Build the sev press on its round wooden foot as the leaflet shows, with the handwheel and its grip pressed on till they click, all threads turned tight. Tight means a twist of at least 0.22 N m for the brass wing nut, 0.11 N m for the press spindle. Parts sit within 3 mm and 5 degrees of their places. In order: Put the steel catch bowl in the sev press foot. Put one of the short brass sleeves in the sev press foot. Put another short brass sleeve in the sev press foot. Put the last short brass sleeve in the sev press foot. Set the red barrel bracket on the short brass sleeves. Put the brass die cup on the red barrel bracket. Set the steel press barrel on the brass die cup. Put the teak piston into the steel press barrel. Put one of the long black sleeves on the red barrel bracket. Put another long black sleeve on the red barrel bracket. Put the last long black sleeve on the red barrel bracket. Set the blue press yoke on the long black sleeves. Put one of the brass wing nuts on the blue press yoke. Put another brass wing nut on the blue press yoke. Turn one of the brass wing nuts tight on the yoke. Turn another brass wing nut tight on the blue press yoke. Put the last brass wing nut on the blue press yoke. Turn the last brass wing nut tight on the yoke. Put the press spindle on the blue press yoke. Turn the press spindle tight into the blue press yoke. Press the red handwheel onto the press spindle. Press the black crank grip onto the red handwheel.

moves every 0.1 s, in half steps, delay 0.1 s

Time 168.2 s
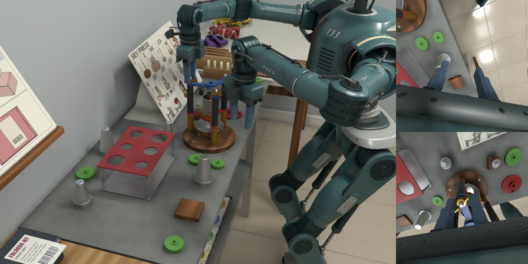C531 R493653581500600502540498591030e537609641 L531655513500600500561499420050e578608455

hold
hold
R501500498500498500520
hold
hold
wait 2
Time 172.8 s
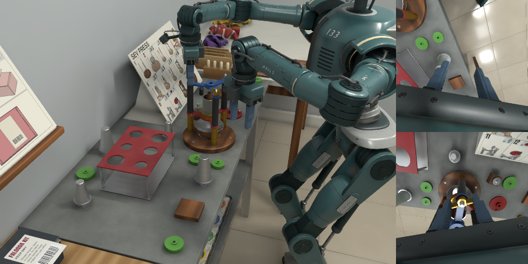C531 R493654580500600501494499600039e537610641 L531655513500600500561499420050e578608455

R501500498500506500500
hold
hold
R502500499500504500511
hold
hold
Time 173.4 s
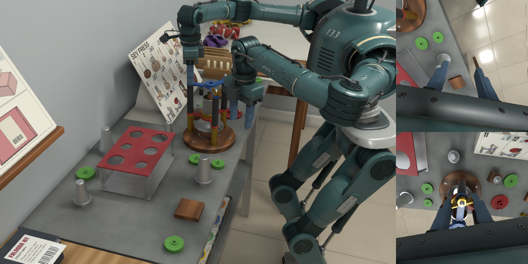C531 R494654580500600501496499600044e537610641 L531655513500600500561499420050e578608455

hold
R498496501e502488501
R498484501e502482499
R500466500500500500506e501484496
R501446498e503474490
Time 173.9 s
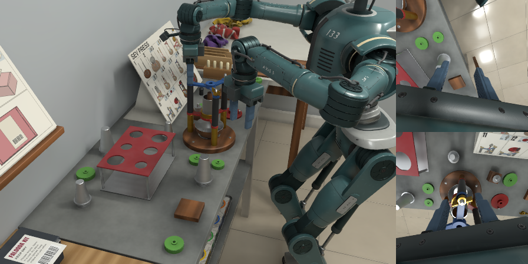C531 R493651580500600501498499600049e537608640 L531655513500600500561500420050e578608455

R501438502500498500500
R504444509500488500500
R507464520499474502500
R514498535499456502500
R519528544499442504500
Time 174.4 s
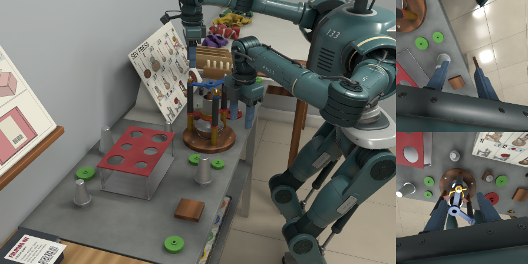C531 R495638583499600501483499599055e538602641 L531655513500600500561500420050e578608455

R518540548499438504500
R518542548497438503500e512522565
R521542547498436501500
R523542547499436502500
R523542547498434501500
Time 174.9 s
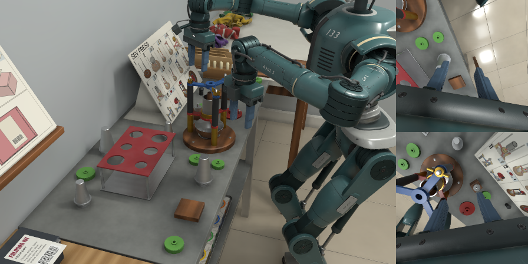C531 R500650596497600498430499571055e541608659 L531655513500600500561500420050e578608455

R523542547498436501500
R525542548498436501500
R530542549496436501500
R537542549496436501500
R544542551498436501500e542518559
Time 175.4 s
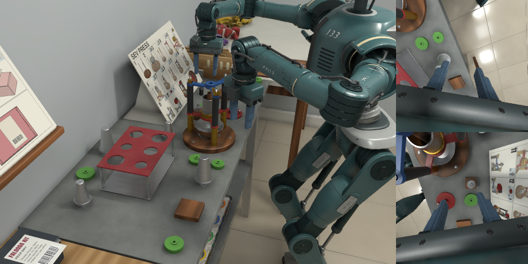C531 R508662610499600493402500518055e548617675 L531655513500600500561500420050e578608455

R553540551496436499500e548514560
R562542554496436499500
R570542556498436499500
R574540557499436498500
R576542557497436497500
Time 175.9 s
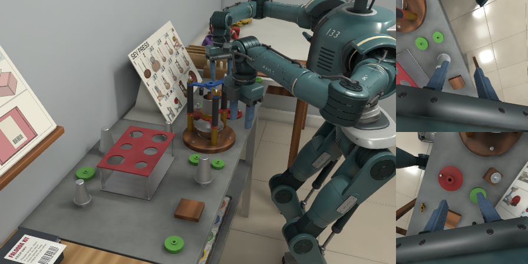C531 R524673625505599490409500458055e562622692 L531655513500600500561500420050e578608455

R576544557497434497500
R576542557499434498500
R575540559499434496500
R573540559499436496500
R570544556499440496500
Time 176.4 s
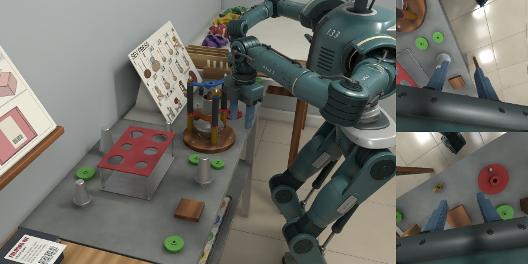C531 R546685641514599493451501413055e581624704 L531655513500600500561500420050e578608455

R558546546499448498500
R543546534499462498500
R522538518501480498500
R507526506
hold
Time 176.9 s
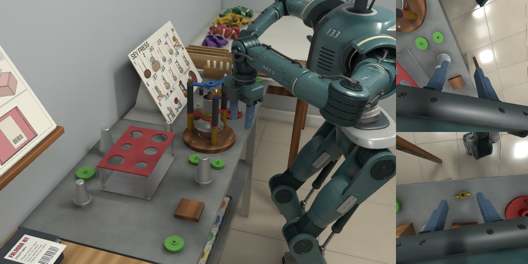C531 R558697650518598498485500401055e594623709 L531655513500600500561500420050e578608455

R500502500500500500500
hold
hold
R500512500
R500524500500502500500
R501532498
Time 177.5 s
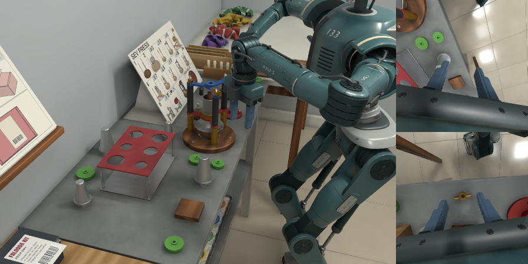C531 R558699650518598498485500401055e594624708 L531655513500600500561500420050e578608455

R501536498
R500530500
R500520500
hold
R500502500
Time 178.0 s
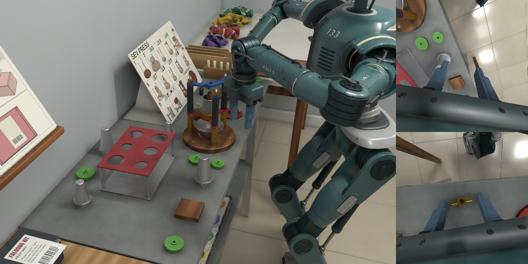C531 R558707650518598498484501401055e592626708 L531655513500600500561500420050e578608455

R500500500500500500478
hold
hold
hold
hold
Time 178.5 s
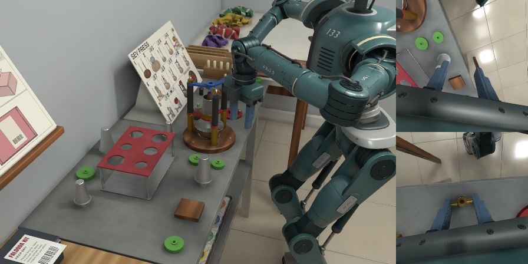C531 R558707650518598498484501401039e592626708 L531655513500600500561500420050e578608455

hold
R500488500500500500492
R500474500
R500464500
R499458502
R500450500
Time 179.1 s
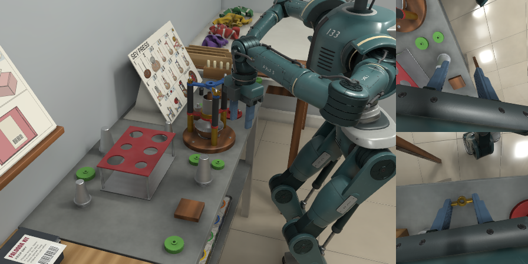C531 R558701650518598498484500401039e593625708 L531655513500600500561500420050e578608455

R499440498500502500500
R492430483500514500500
R483422469500530500500
R472430449500546500500e456490488
R466444433500558500500
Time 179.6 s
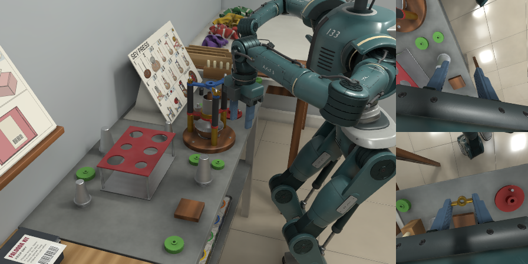C531 R555682645517598495468500405039e593622708 L531655513500600500561499420050e578608455

R461450428502564501500
R461450428502566501500
R461450428499568502500
R463452430499568502500
R461450430500568500500
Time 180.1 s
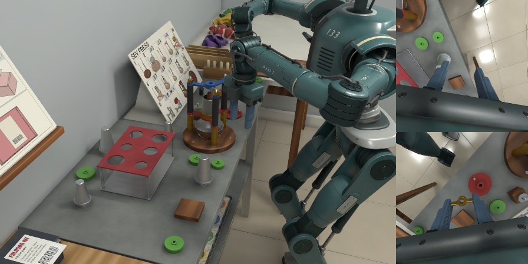C531 R544667625510599488419501441039e574620701 L531655513500600499561499420050e578608455

R461450430500566500500e434476452
R461450430499566502500
R461450430499568502500
R461450430500566500500
R460450432500566500500
